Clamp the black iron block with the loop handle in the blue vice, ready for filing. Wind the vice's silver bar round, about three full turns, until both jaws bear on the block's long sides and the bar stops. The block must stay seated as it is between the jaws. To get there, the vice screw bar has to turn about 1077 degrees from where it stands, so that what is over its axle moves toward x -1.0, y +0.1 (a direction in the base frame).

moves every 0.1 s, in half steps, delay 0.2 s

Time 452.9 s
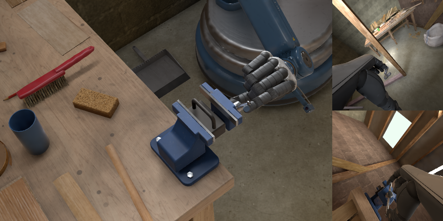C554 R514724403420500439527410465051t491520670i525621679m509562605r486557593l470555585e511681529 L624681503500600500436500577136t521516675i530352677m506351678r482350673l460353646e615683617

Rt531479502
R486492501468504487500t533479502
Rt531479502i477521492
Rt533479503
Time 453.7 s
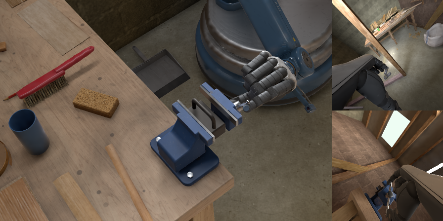C554 R514724403421500439525409467050t491520670i525621678m509562605r486557593l470555585e511681528 L624681503500600500436500577136t521516675i530352677m506351678r482350673l460353646e615683617

Rt531478503i477520493
R486492501468504487500t533478503
Rt531479502
Rt533478503
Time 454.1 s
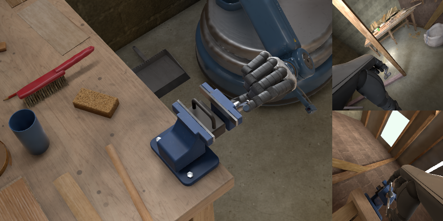C554 R514724403421500439524408468050t491521670i525622678m509562605r486557593l470555585e512681528 L624681503500600501436500577136t521516675i530352677m506351678r482350673l460353646e615683617

R486490501468504487500t531478502i477519493
Rt533477503
Rt531479503i477518494
R486490501468504487500t533477503
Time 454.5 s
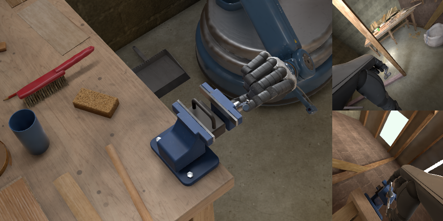C554 R514725403421500439524408470050t491521670i525623678m509562605r486557593l470555585e513681527 L624681503500600500436500577136t521516675i530352677m506351678r482350673l460353646e615683617

R488490501t531478503
Rt533477503i478517494
R488488501468504487500t531477503
Rt532474503i478513494
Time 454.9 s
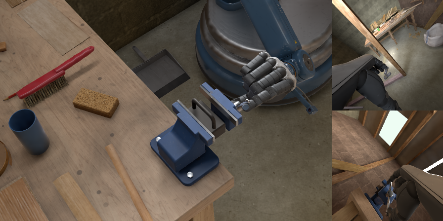C554 R514725403421500439523407470048t491524670i526625679m509562605r486557593l470555585e513681527 L624681503500600500436500577136t521516675i530352677m506351678r482350673l460353646e615683617

Rt530475502i476512493
R488488499468504487500t533475503
Rt530476502i476511494
Rt532476503
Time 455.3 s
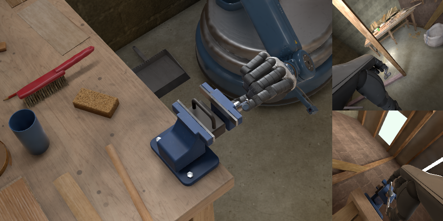C554 R514725403421500439522407471048t491524670i526625678m509562605r486557593l470555585e513681527 L624681503500600500436500577136t521516675i530352677m506351678r482350673l460353646e615683617

R488488499469504489500t530475503i476510495
Rt533476503i477509495
Rt531475503
Rt532475503i477507495
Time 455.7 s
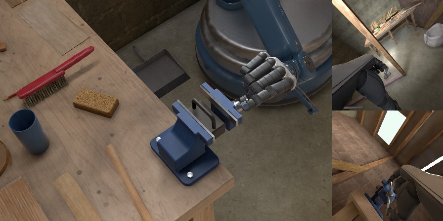C554 R514725403421500439521406472048t491524670i526625678m509562605r486557593l470555585e514681526 L624681503500600500436500577136t521516675i530352677m506351678r482350673l460353646e615683617

Rt530474503i477506495
R490486499469504489500t532474502i477505495
Rt530475502i478504495
R488486499468504487500t533475503i478504496
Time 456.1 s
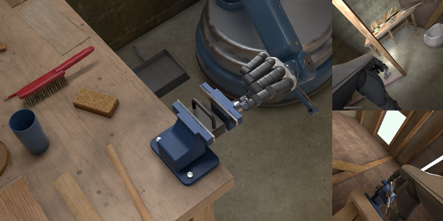C554 R514725403421500439521406472048t492524670i526625678m509562605r486557593l470555585e514681526 L624681503500600500436500577136t521516675i530352677m506351678r482350673l460353646e615683617

Rt530476503
Rt533477503i478505496
R486492503470504487500t531479502
Rt533479503
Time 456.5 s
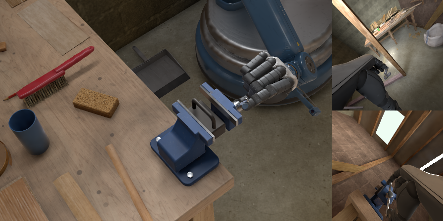C554 R515724403421499439520405475050t490520670i526621678m509562605r486557593l470555585e515680525 L624681503500600500436500577136t521516675i530352677m506351678r482350673l460353646e615683617

R486494503470504487500t532480503i478508496
R486494503t534480503i478509496
R486492503470506487500t532480503
Rt533478503i478508496
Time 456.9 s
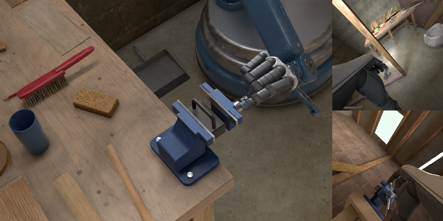C554 R515724403421499439520405476050t490520670i526621679m509562605r486557593l470555585e516680524 L624681503500600500436500577136t521516675i530352677m506351678r482350673l460353646e615683617

R488490501468506487500t531478503
R488488501468504485500t533478503
Rt531476502i478505495
Rt532474502i477502495
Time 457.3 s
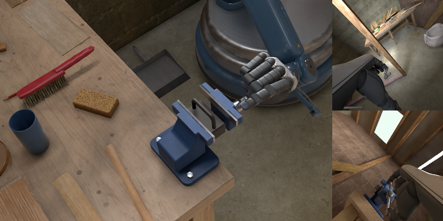C554 R514725403421500439519405477048t491524670i527625679m509562605r486557593l470555585e517680524 L624681503500600500436500577136t521516675i530352677m506351678r482350673l460353646e615683617

R490482497468506487500t530474502
R490486499468506485500t532476503i477504496
Rt531477503i477504496
R488488501470506487500t533479503
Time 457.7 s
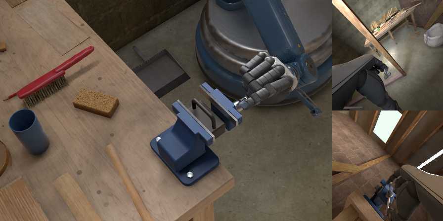C554 R514724403421499439518404478049t491521670i527622678m509562605r486557593l470555585e517680524 L624681503500600500436500577136t521516675i530352677m506351678r482350673l460353646e615683617

R488488501470506487500t531478503
R488488501470506485500t533478503i477505496
R488488501t531478502
R488486501468506487500t533477502
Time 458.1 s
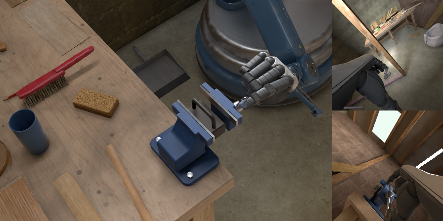C554 R515724403421499439517404480049t490521670i527621679m509562605r486557593l470555585e518680523 L624681503500600500436500577136t521516675i530352677m506351678r482350673l460353646e615683617

R488490501t531479502
R488492501470506485500t534480503
Rt531477503
R492480497468506485500t532475503
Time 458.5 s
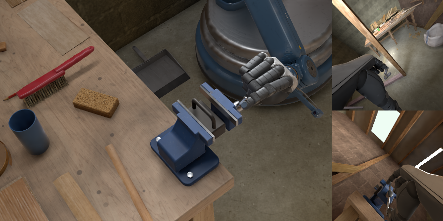C554 R514725403421499438516403480047t491524670i528624679m509562605r486557593l470555585e518680522 L624681503500600500436500577136t521516675i530352677m506351678r482350673l460353646e615683617

Rt530475503i476500496
R492480497468506485500t532474503i477500496
Rt531476502i477501496
Rt533476502i477501496
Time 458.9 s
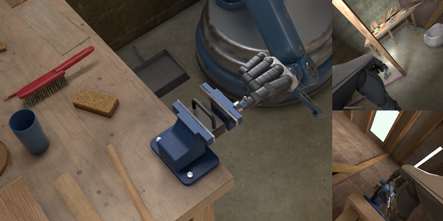C554 R514724403421499438515403482048t491523670i528623679m509562605r486557593l470555585e518680522 L624681503500600500436500577136t521516675i530352677m506351678r482350673l460353646e615683617

R490486499470508485500t531477503
Rt533478503
R488490501470506485500t532480503
Rt534480503
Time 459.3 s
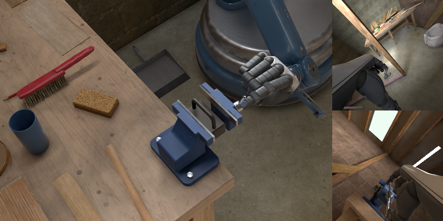C554 R515723403421499439514402484050t490520670i528619678m509562605r486557593l470555585e519679521 L624681503500600500436500577136t521516675i530352677m506351678r482350673l460353646e615683617

Rt532479503i477506497
R490486499470508485500t533477503
Rt530475503i476500497
R490484499470506485500t533475503
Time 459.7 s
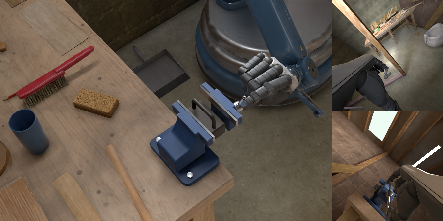C554 R514724403421499438513402484047t491524670i528624679m509562605r486557593l470555585e520679521 L625681503500600500436500577136t521516675i530352677m506351678r482350673l460353646e615683617

R490486499470506485500t531476503i477502496
R490484499t533475503
R490484499470508485500t531475502i477500495
Rt531471503i476495496
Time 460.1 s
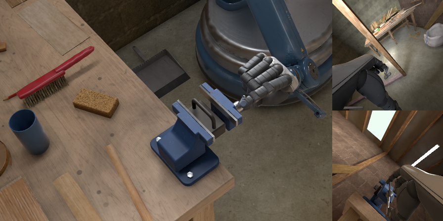C554 R514725403422499438512402486047t491525670i529625679m509562605r486557593l470555585e521679520 L624681503500600500436500577136t521516675i530352677m506351678r482350673l460353646e615683617

Rt529471502i476494496
R492482497470506485500t532473503i476496497
R492482497468506485500t530475503
Rt532474503i476496497
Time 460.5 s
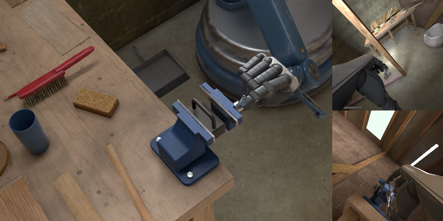C554 R514724403421499438511402487047t492525670i530624678m509562605r486557593l470555585e521679520 L624681503500600500436500577136t521516675i530352677m506351678r482350673l460353646e615683617

R490484499t531476503i477497497
R492478497470508485500t532472503i477493497
Rt529471503i476490497
Rt532474502
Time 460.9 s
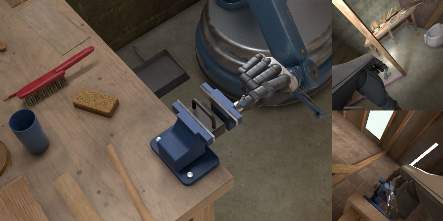C554 R514725404422500438511401487045t493528670i531627679m509562605r486557593l470555585e522679519 L625681503500600500436500577136t521516675i530352677m506351678r482350673l460353646e615683617

R490488499472508485500t531477502
Rt533477502
R488490501472506485500t532478503
Rt534479503i477499496
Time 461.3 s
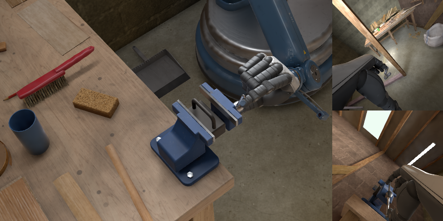C554 R514723403421498439510401491049t490520670i530618679m509562605r486557593l470555585e523678518 L624681503500600500436500577136t521516675i530352677m506351678r482350673l460353646e615683617

Rt532478503i477499496
R492482497470508485500t532474503
Rt529472503i476492497
R494478497470508485500t532472503i476492497
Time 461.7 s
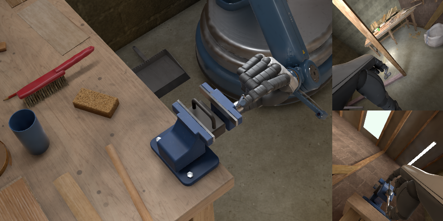C554 R514725403422499438509401490045t492527670i531625678m509562605r486557593l470555585e523678518 L625681503500600500436500577136t521516675i530352677m506351678r482350673l460353646e615683617

Rt529470503i476490497
R493476495470508485500t531471502i476489497 L498498500
R492482497470508485500t530474502
Rt532475502
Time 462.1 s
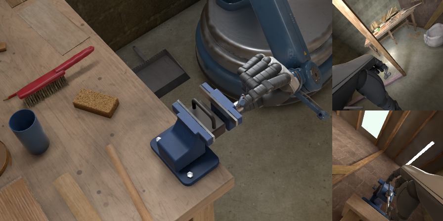C554 R514724403421498438508401492046t491525670i531622679m509562605r486557593l470555585e524678517 L624681503500600500436500577136t521516675i530352677m506351678r482350673l460353646e615683617

R490486499474508485500t531476503
R490482499472508483500t532474503 L498500500
Rt530474502i476491497
R490486499t533475502
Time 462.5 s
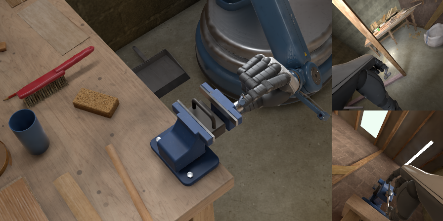C554 R514724403421498438507400494045t491525670i532622679m509562605r486557593l470555585e525677516 L625681503500600500436500577136t521516675i530352677m506351678r482350673l460353646e615683617

R490486499474508485500t531476503
Rt533476503
R490486499472508485500t531475503i476494497
Rt533476503
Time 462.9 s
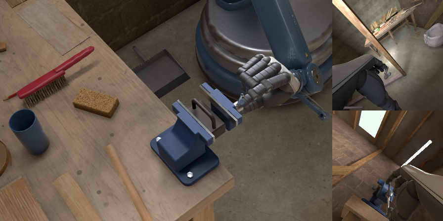C554 R514723403421498438507400495046t491523670i531620679m509562605r486557593l470555585e526677515 L624681503500600500436500577136t521516675i530352677m506351678r482350673l460353646e615683617

R490486499474508483500t532477503i477496497
Rt533473503i476493497
Rt532474503
Rt532477503
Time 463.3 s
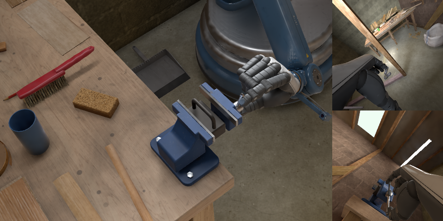C554 R514724403421498438505400497046t490524670i531620679m509562605r486557593l470555585e527677514 L625681503500600500436500577136t521516675i530352677m506351678r482350673l460353646e615683617

Rt534477503
R486492503478508486500i477500497
R484494504487508493500t533478503i478501496
R485494506496508498500t534478503i478502496
